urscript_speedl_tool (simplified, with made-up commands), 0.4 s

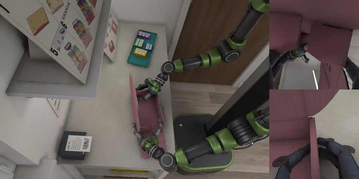R 84 995 621, -76 64 -12, -15 0 99, 5, tips 0 -9 143, 12 13 147, -12 13 146. L 127 954 419, -6 24 97, -99 13 -9, 113, tips 0 66 145, 12 -64 146, -12 -64 147. Base. Camera 1823, 6 83 55, 100 -7 0

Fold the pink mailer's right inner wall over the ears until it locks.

right: speedl(in_tool([-0.011, 0.001, 0.008, -0.01, 0.07, 0.00]), a=5)
right: rq_move(255)
right: set_thumb([0.000, 0.000, 0.001])
right: set_index([0.000, -0.012, -0.007])
right: set_middle([0.000, -0.003, -0.001])
left: speedl(in_tool([0.000, -0.001, -0.001, 0.00, 0.00, 0.00]), a=5)
left: rq_move(30)
left: set_thumb([0.000, 0.000, 0.000])
left: set_index([0.000, 0.000, 0.000])
left: set_middle([0.000, 0.000, 0.000])
set_base([0.000, 0.000, 0.000])
